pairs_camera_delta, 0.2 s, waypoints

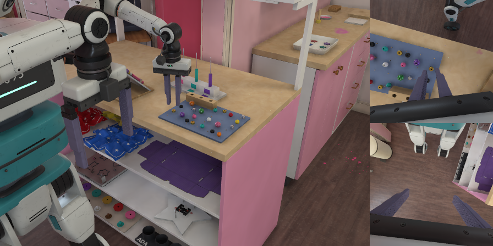R -169 47 749, 1 85 52, 55 -44 71, 128. L -43 -82 1303, 2 85 53, -97 -12 23, 24. Base. Camera 665, -1 -85 -52

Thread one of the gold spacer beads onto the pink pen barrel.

R: position x=+0 y=+0 z=+0 | L: position x=+0 y=+2 z=-2 rotation rx=-0.6 ry=+0.4 rz=+0.3
